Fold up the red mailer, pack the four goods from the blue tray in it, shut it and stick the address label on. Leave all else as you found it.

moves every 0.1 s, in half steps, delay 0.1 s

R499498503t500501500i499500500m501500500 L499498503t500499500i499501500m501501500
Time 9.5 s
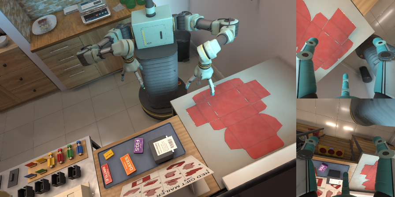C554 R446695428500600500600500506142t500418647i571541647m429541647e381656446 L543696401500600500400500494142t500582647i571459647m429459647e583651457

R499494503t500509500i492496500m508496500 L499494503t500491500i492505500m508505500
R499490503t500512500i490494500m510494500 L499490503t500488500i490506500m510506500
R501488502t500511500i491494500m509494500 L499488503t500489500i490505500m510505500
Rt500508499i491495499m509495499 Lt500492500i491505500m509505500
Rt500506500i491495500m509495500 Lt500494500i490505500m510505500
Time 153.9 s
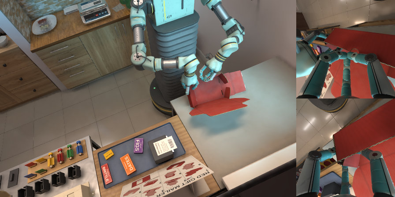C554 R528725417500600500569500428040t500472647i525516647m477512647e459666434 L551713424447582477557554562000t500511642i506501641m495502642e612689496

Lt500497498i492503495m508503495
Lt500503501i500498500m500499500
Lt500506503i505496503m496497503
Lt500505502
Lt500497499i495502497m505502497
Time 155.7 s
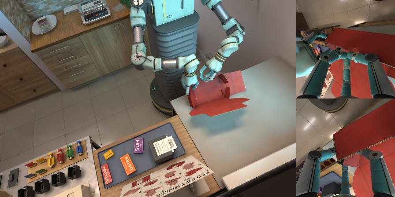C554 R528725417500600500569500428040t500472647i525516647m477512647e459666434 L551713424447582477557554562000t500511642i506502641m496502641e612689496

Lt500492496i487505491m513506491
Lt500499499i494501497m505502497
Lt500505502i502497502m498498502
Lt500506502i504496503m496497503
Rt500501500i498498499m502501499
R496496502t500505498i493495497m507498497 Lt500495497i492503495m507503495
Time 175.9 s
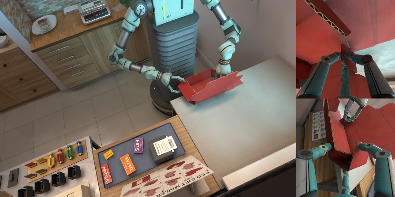C554 R520737437590529466479461410080t500451646i541523647m459524646e406701487 L584740433496595468589517541000t500507645i505494646m495495646e615701514

Rt500498500i502502500m497502500 L483532496502468506500
R503498501m500501500 L492540501502484504500
R503498501499502503500t500501500 L499544503t500476484
R504498500499504503500t500505500i494497500m506497500 L500534504
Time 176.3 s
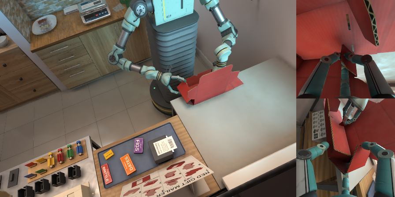C554 R520737437589529466479460411094t500445646i547527647m452528647e406701487 L580744432499595469579520559000t500506645i505493646m495494646e610704512

R504498500499506503500t500511500i488492499m513493500 L502534506
R506500498499508503500t500518498i478487496m522487497
R506500498499508503500t500517498i480488496m521487496
R507500495498508501500t500496500i507504501m495503500
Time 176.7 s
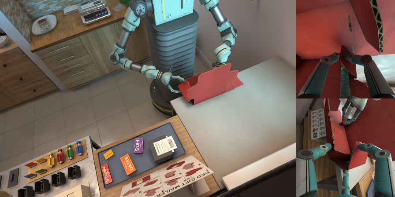C554 R520737437588530464477460411071t500454646i535520646m462522646e408704490 L580744432499594467578521559000t500504643i504492646m495493646e610704513

R505500496498508501500t500494501i512507502m490506501
R505500496499510503500t500490501i514508502m485509502 Lt500479486
R506500498499510503500t500498500i504503500m495503500
R505500496499510503500t500501500i501501500m500500501
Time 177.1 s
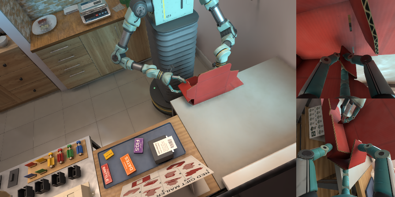C554 R520737436586530460474459413077t500453646i539522646m459523646e410707495 L580744432499594467578521559000t500504643i504492646m494493646e610704513

R506500498499510503500t500501500i499499500m504498500
R506500498499510503500t500506499i492495499m508496499
R506500498499510503500m507496499
R507500495499510503500t500508499i492496499m506496499
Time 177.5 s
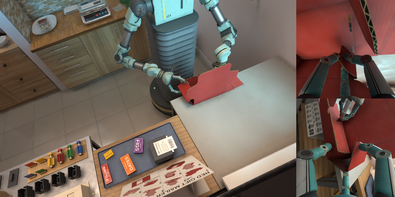C554 R521737436584531455470458414076t500453646i538522646m460523647e413711500 L580744432499594467578521559000t500504643i504492646m494493646e610704513

R505500496499510503500t500508500i494497500m505497500
R505500496499510503500t500508500i495497500m505497500
R505500496498510501500t500508500i496497500m505496500
R505500496498506501500t500507499i496497499m506496499
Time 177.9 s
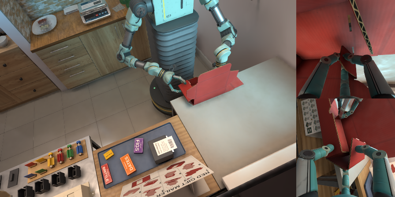C554 R521737435581532451466457416062t500458646i530518646m465520646e417715505 L580744432499594467578521559000t500504643i504492646m494493646e610704513

R503498497498504501500t500507499i496498499m506496499
Rt500507499i496498499
Rm503498500
Rt500504500i500500501m501499500
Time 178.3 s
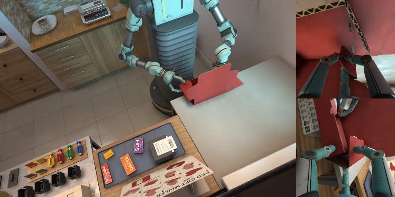C554 R521738435580532448464457417053t500462646i526515645m469517646e419716508 L580744432499594467578521559000t500504643i504492646m494493646e610704513

Ri502501501m499500500
Rt500502500
R504498498498496505500t500501500i500500499
R506498499498492510500t500500499
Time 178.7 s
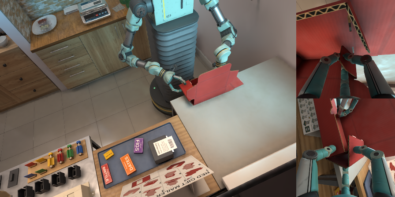C554 R521737435579532448464457418054t500463647i527515646m469518646e419716508 L580744432499594467578521559000t500504643i504492646m494493646e610704513

R510496498497488512500t500498499i500500499m499501500
R510496498497486514500t500499500m501500500
R510496498496486515500t500498500i501501500m500501500e493488459
R511496500496484515500t500500501i500500501m501500500e494486461
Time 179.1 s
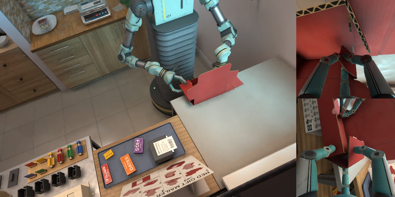C554 R522737435580535452470454417055t500461646i527515645m467518646e418715503 L580744432499594467578521559000t500504643i504492646m494493646e610704513

R511498500496486515500t500501500e495486463
R511498500497486514500i501500501m502500500e494484461
R510498502497486514500t500505499i496498499m508497499
R510498502497486514500
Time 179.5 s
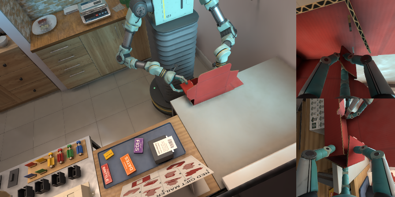C554 R523737435581541457481450416056t500462646i527516646m467518646e417713498 L580744432499594467578521559000t500504643i504492646m494493646e610704513

R510498502497486514500t500505500i495497499m508497499
R509496500496486515500t500503500m505497499
R511496500488484523500t500501500i501500500m501499500
R511496500479480533500t500499500m500501500
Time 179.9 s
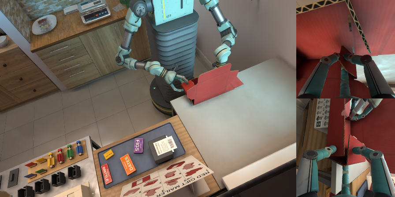C554 R524737435580546462491448415049t500465646i524514645m470517646e416710492 L580744432499594467578521559000t500504643i504492646m494493646e610704513

R512494497470478546500t500498500i503501500m499502500
R510494493465474555500t500499500i501500500m502502500
R509494490476466554500t500499500i502501500m501502500
R507496486494460551500t500496500i504502501m499504500
